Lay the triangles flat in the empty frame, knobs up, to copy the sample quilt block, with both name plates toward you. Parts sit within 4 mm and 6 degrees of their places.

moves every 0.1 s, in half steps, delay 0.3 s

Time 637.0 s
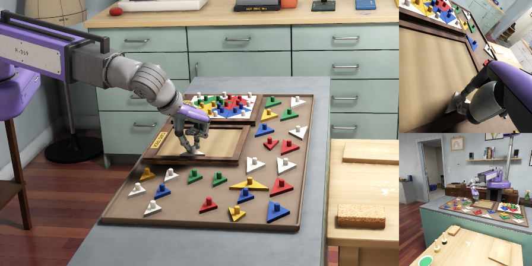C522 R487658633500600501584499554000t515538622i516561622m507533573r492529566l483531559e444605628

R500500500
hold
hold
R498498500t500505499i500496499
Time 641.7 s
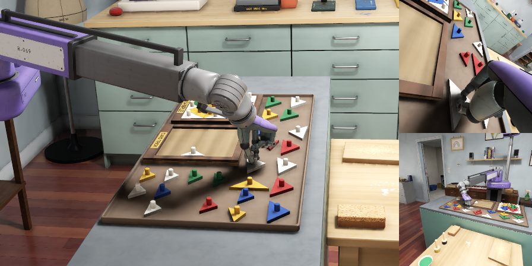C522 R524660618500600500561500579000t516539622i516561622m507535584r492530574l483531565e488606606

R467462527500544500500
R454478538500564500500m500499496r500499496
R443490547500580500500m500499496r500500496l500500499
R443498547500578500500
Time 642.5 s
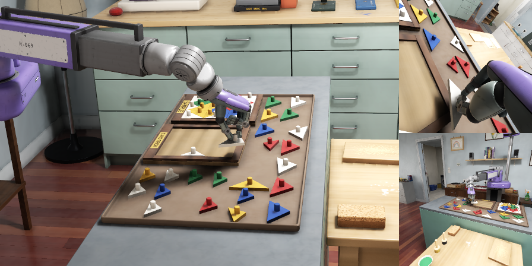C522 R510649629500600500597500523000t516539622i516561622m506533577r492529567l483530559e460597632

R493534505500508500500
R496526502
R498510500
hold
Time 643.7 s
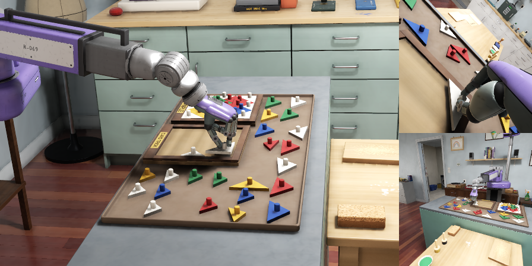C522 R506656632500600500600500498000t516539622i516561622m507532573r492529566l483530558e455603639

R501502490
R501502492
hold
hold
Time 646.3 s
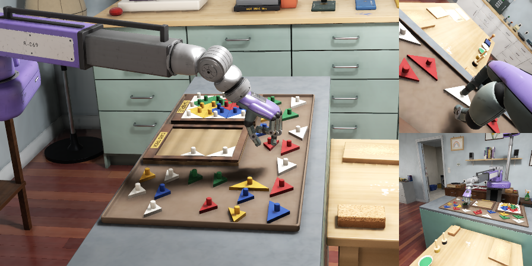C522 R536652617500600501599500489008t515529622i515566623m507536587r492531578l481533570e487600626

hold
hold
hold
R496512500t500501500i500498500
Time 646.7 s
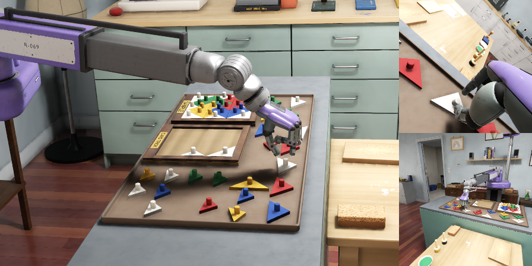C522 R542656614499600500599501487008t515529622i515566623m507537587r492531578l481533570e492604624

R496524500t500504500i501495499
R496522500i501495499
R498512500500500498500t500504500
Rt500504500i500502500
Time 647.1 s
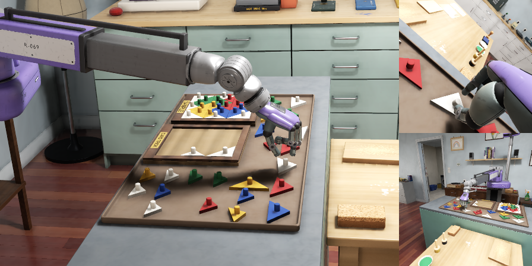C522 R542658614500600500599500487007t515530622i515565623m507537587r492531578l481533570e491606624

R498500500t500504500i499503501
Ri499504501
Rt500504500
R498500500i500498500
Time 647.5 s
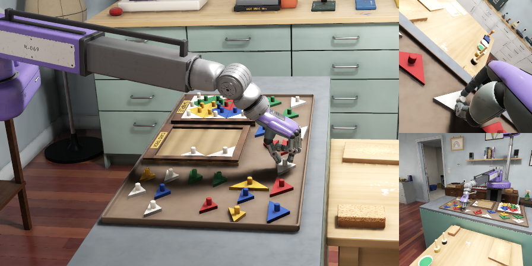C522 R542661614500600500599500487000t515535622i516562622m507537587r492531578l481533570e491608624

Rt500504500i501496499
Rt500504500i501495499
Rt499500500i500502500
Rt500504498i500498500m500499498r500500498l501499499
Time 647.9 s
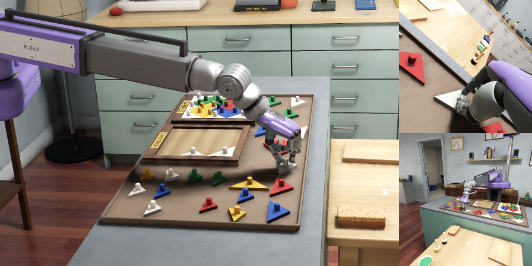C522 R542661614500600500599500487000t515538622i515564623m507537587r492531578l481533570e491608624

Rt501507496i501494499m500498496r500499496l501499496
Rt501506497m500498496l502499496
R498486500m500498496r500499496l502499496
R498474502m500498496r500499496l502500496
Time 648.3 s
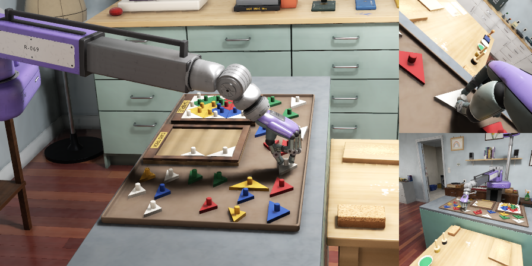C522 R542661614500600500599500487000t515539622i516564622m507537587r492531578l482532570e491608624

R493458505500496500500m500498496r500499496l501499496
R487448511500488500500m500498496r500499496l501499496
R471450525500474500500m500499496r500499496l500500497
R456462542500458500500m500499496r500499496
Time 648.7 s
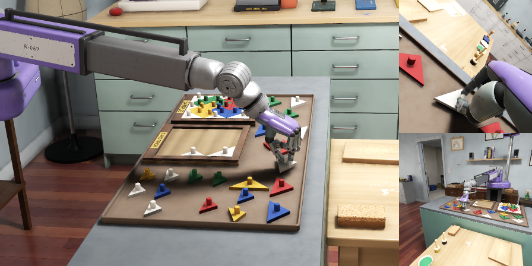C522 R542658614500600500599500487000t516539621i516562622m506535582r492530573l483531564e490604624

R434478562500436500500m500499496r500499496l500501498
R416492580502418500500m500499496
R409496588502410500500m500499496r500500497
R409498588502410500500
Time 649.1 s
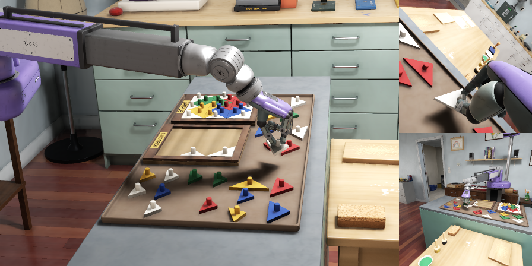C522 R535649621500600500599500511000t516539621i516562622m506533578r492529569l483531560e483597625

R409500588502410502500
R409500588502410502500
R407498587502408502500
R407500587502408502500
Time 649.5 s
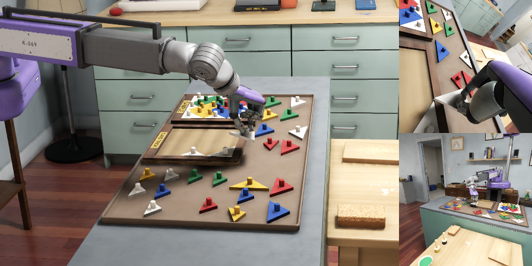C522 R516649639501600499573500569000t516539621i516562622m507532574r492528567l483531559e474597629

R409500588502408502500
R411500586502412502500
R420500577502422504500
R431500566502432504500
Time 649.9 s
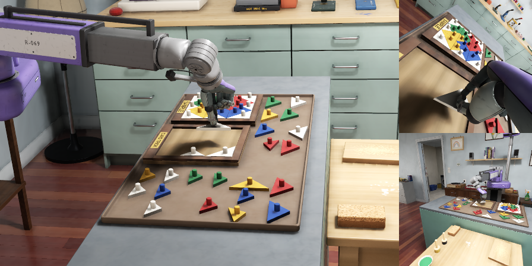C522 R496649658501600499515500599000t516539621i516562622m507532574r492529567l483531559e472597641

R449504547500448502500
R465512531500466502500
R480526518500482502500
R489536509502490502500
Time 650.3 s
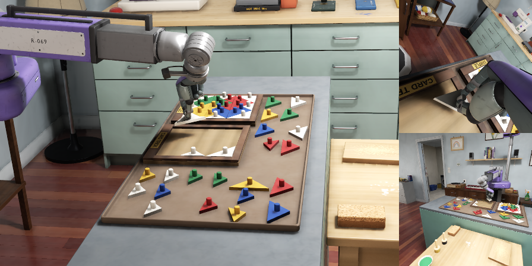C522 R481649673501600500461500592000t516539621i516562622m507532574r492529567l483531559e470597656

R496526502
hold
hold
R498498500
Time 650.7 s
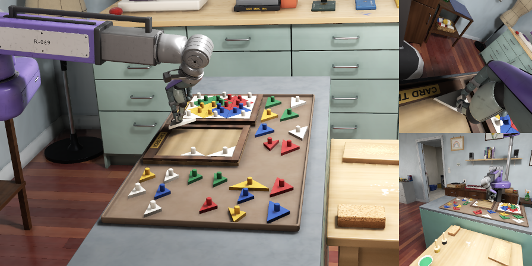C522 R477655676500600500450500586000t516539621i516562622m507532574r492529567l483531559e470602659

R498498500500502500500
R498500498500508500500
R498502496500512500500
R498506496
R500508498
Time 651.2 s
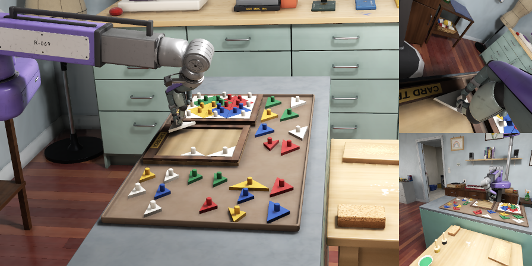C522 R477655676500600500451500587000t516539621i516562622m507532574r492529567l483531559e469602659

R500510500
R498508500
R496506504
R495502506
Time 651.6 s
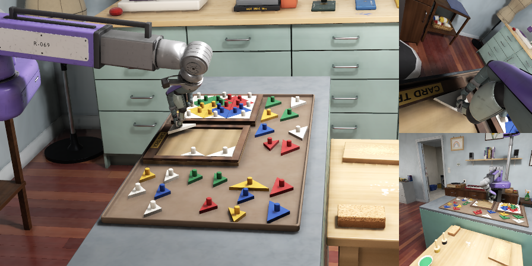C522 R477657676500600500455500589000t516539621i516562622m507532574r492529567l483531559e469604658

R495502506
R498502502
hold
hold
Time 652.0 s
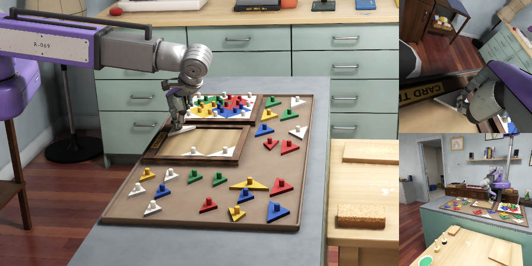C522 R477658676500600500455500589000t516539621i516562622m507532574r492529567l483531559e468605659

hold
R498498500t500502499i500497499
R498496500t500499500i500499500r500499500
R498496500498500500500i500501500r500500501
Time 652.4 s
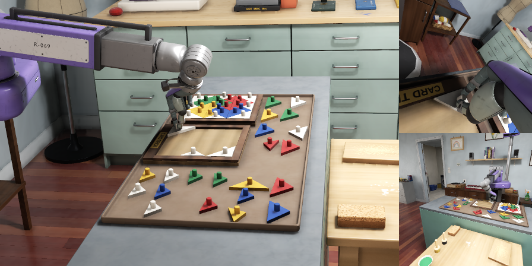C522 R477658677500600500455500589000t516539621i516562622m507532574r492529567l483531559e468605659

R498500500r500501500
R498500500t500499500i500501500r500500499
Ri500502500r500500499
R500494498
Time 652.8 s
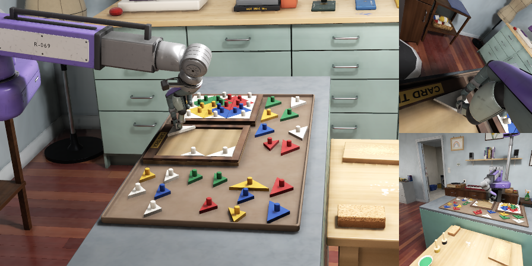C522 R476658677500600500455500589000t515538621i516563622m507532574r492528568l483531559e468605660

R500490500t500497500i500502500m500501503r500500502l500500502
R498478500t500493500i499503500m500502505r500500503
R500466502500502500500m500502506l500499506
R517464510500514500500t500495501m500502506r499501503l499500504
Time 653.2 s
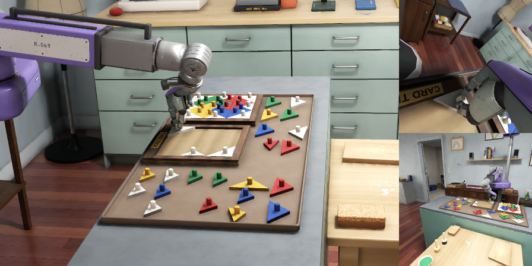C522 R477657677500600500455500589000t515537621i516565622m507532574r492528567l483531559e468604660

R540474520500526498500i500499501m500502505r499501503l500500506
R567488535500544498500m500501503r500501503l500500505
R588496549502558500500t500499500m500501503r500501503l500500505
R605498556502570500500m500501504r500501503
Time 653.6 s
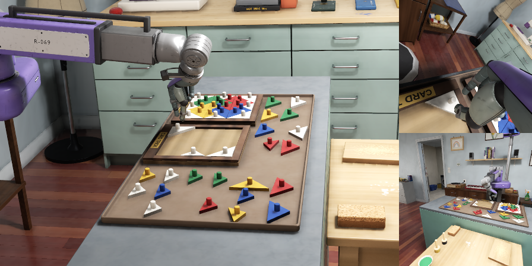C522 R481651679500600499464501593007t515530622i515568623m507535582r492529572l482531564e470599660

R611498559500574498500l500501502
R615498561500576496500r499501502l500501502
R616498566500578496500
R616498564500578496500r500501501l500501502
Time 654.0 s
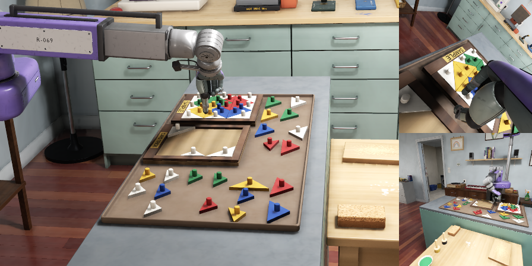C522 R501651691499600499510501599007t515529622i516566623m507536586r492530576l482531569e478599667

R615498561500578496500
R615498561500578496500
R614498563500576496500
R614498563500576496500
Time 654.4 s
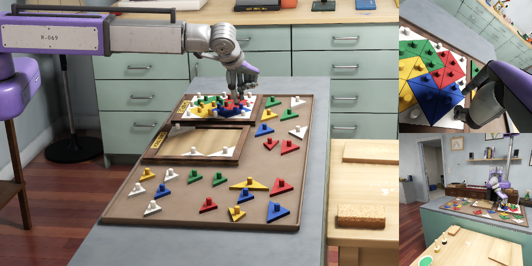C522 R526651705499600499562501578008t515529622i516566623m507536586r491532578l482532570e487599682

R613498561500576496500
R603506558498570496500
R586514549498558496500
R559522532498540496500
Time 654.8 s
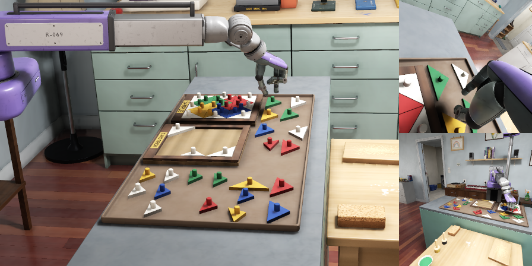C522 R550651718499600500594501533008t515529622i516566623m507536586r492532578l482532570e501599703

R534524519500524498500
R515516508500512498500
hold
hold
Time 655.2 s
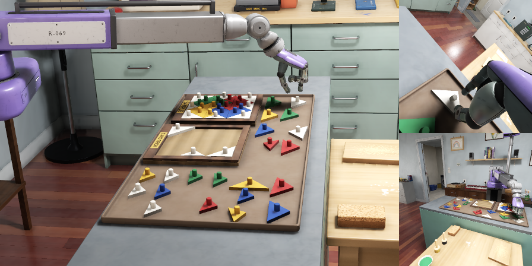C522 R564655726499600500600501503008t515529622i516566623m507536586r492532578l482532570e512603717

R498498498
hold
hold
hold
R498498496
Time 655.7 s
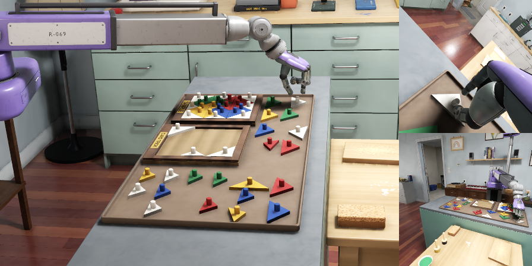C522 R565656727500600500600500501008t515529622i516566623m507536586r492532578l482532570e512604718

hold
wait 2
R496510500t500504500i500496499
R496522502t500505500i500495499
R498520502t500505500i500497500
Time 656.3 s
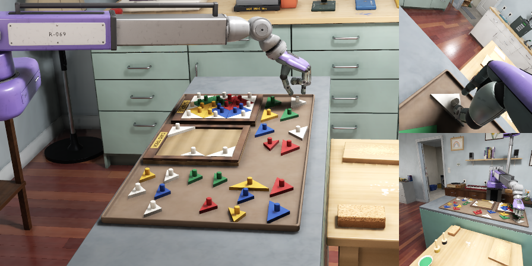C522 R565656726500600500600500501008t515529622i516566623m507536586r492532578l482532570e512604718

R498510500t500505500i500501500
R498504500t500504500
Rt500504500i500498500
Rt500504500i501496499
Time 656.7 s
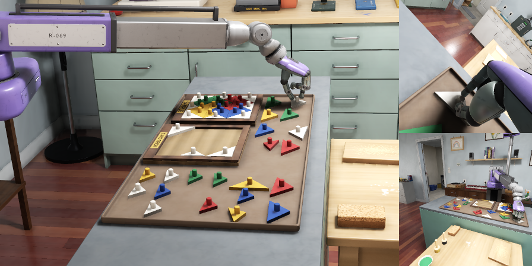C522 R565661727500600500600500501000t515534622i516563622m507536586r492532578l482532570e512608718

Rt500504500i501495499
R498498498t500501499i500499500
Rt501506497i501495499m500499498r500499497l501500498
Rt501508497i501493499m500498496r500499496l502499496
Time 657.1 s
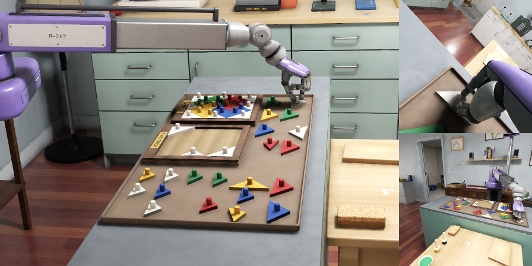C522 R565661727500600500600500501000t515537623i516562622m507536587r492532578l482532570e512608718

R498498498t501507497m500498496r500499496
Rm500498496r500499496l502499496
Rm500498496r500499496l501499496
R498496498t501507498m500498496r500499496
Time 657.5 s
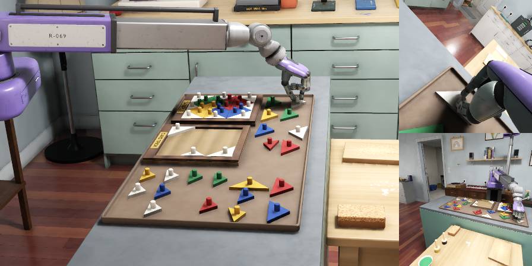C522 R565661727500600500600500501000t515538622i516561622m507535584r492531575l483531567e512608718

R498486498m500499496r500499496l501500497
R498474498m500499496r500499496
R495458493t501508497m500499496r500499496l501500498
R487448487500496500500m500499496r500499496l501501498
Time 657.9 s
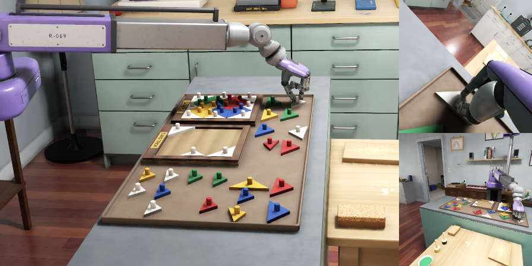C522 R565660727500600500600500501000t515538622i516560622m507533580r492530571l483530563e512607718

R471452469500490500500
R456460452500484500500m500500497r500500497l500501499
R437478430500476500500
R420492412500470500500
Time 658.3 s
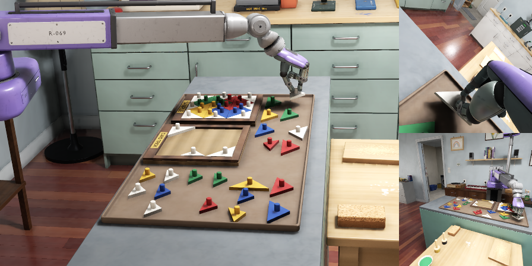C522 R562651724500600500600500504000t515538622i516560622m507532575r492529568l484531559e509599715

R413498405502466500500
R411498403502466502500r500501498
R413498405500466502500
R415498403500466502500
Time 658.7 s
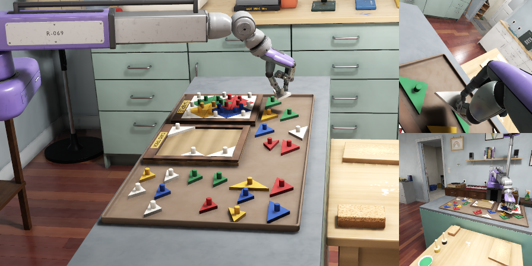C522 R547649707501600500597499525000t515538622i516560622m507532573r492529567l483531559e495597695

R413498403500466502500
R415500405500466500500
R424500416500470500500
R437500430500476502500
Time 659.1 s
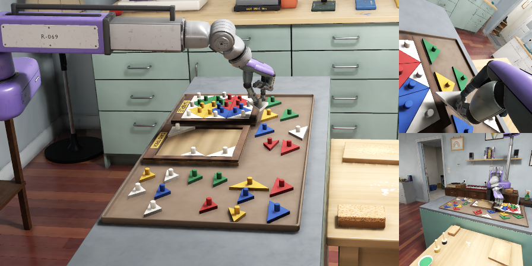C522 R529648686501600500588499548000t515538622i516560622m507532573r492530566l483531559e481597673

R453504447500482504500
R467512463500486502500
R482526480
R491534489
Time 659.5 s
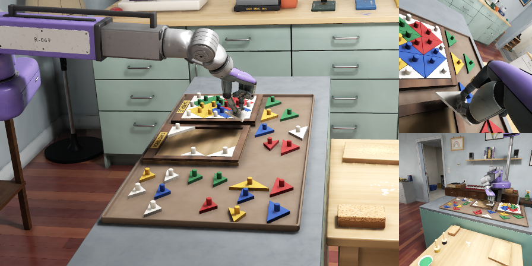C522 R516649671501600500577499563000t515538622i516560622m507532573r492530566l483531559e472597657

R496524496500500502500
hold
hold
hold
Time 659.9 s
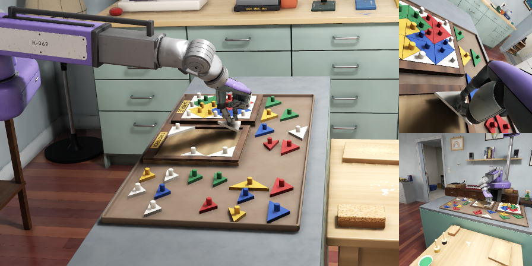C522 R513655668500600500575499566000t515538622i516560622m507532573r492530566l483531559e471602654

hold
hold
R500498502
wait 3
R498506500
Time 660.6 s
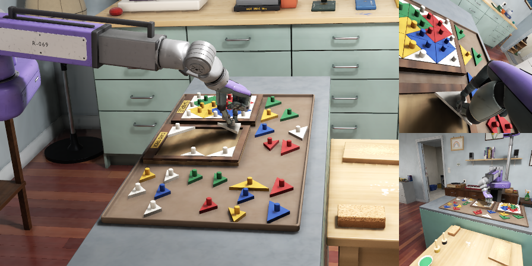C522 R514655669500600500575500566000t515538622i516560622m507532573r492530566l483531559e471602654

R498512498
R498512498
R500508500
R502504502
R504502502
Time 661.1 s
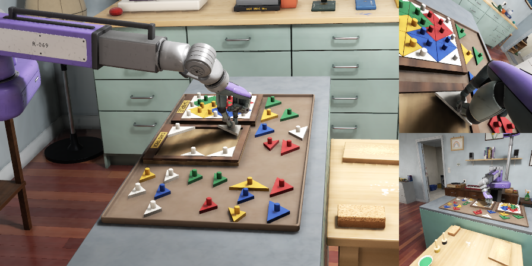C522 R513657669500600500575500566000t515538622i516560622m507532573r492530566l483531559e471604654

R502502502
R500502502
hold
hold
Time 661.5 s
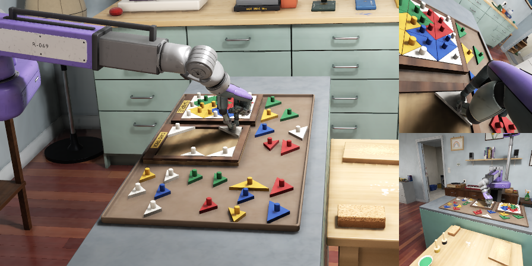C522 R514658669500600500575500566000t515538622i516560622m507532573r492530566l483531559e472605654

Rt501505498i500496499
R498496498t500502500i500499500
Rt500499500i500501500r500500501
R500498500r500500501
Ri500501500r500500499
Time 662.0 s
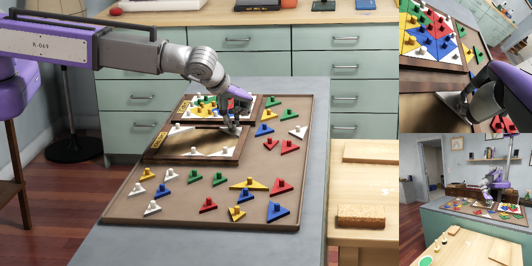C522 R514658669500600500575500566000t515538622i516560622m507532573r492530566l483531559e472605655

R498498500t500499499i500501500r500500499
R498496500t500497500i499503501
R498490500t500493500i499505501m500501504r500500503l500500502
R498476500m500501503r499501505
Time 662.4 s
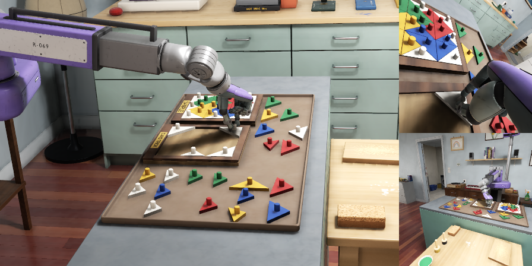C522 R514658669500600500575500566000t515536622i516562622m507532573r493529567l483531559e472605655

R502464498500502500500i500502500m500502510r499501506l500499506
R518466498500510500500m500502508r499502505l500500504
R541476496500520500500m500502505r500501503l500501505
R571488493500534500500m500501503r500501503l500501503
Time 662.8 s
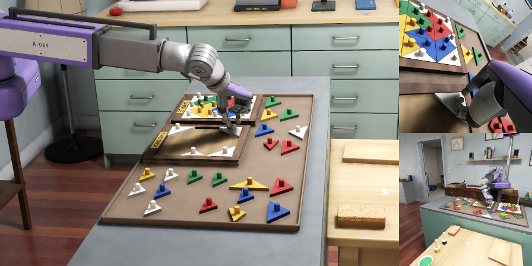C522 R514655669500600500575500566005t515530622i515566623m507533576r492530570l483531561e472601655

R595494489500546500500m500501503
R612498489500554498500r499500502l500501502
R618500489498556498500m500501502r500500502l500501502
R609506491498552498500l500500504
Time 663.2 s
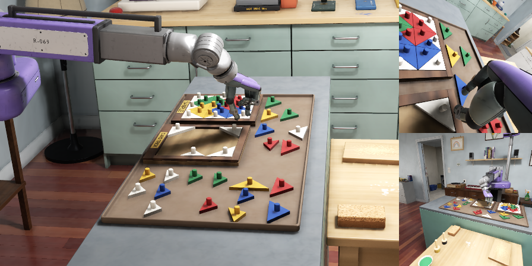C522 R526651668499600500586500550007t515529622i516566623m507535584r492531575l483531566e482599657

R591514493498544498500r500500501l500500504
R563522494498532498500l500500502
R539524496500520498500l500501501
R518516498500512498500
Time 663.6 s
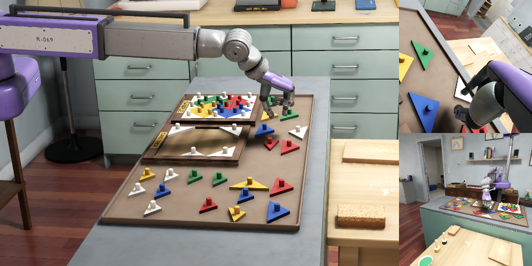C522 R549652667499600500599501515007t515529622i516566623m507536586r492531578l482532569e500600663

hold
hold
hold
hold
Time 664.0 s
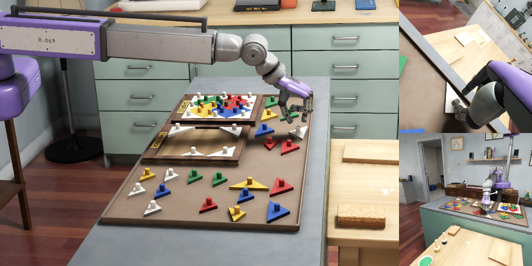C522 R557656666500600501600500501007t515529622i516566623m507536586r491532578l482532570e504604666

R496514498t500501500i499503500
R496526498t500505500i500499500
R496522498i500499500
R498512498t500504500i500499500
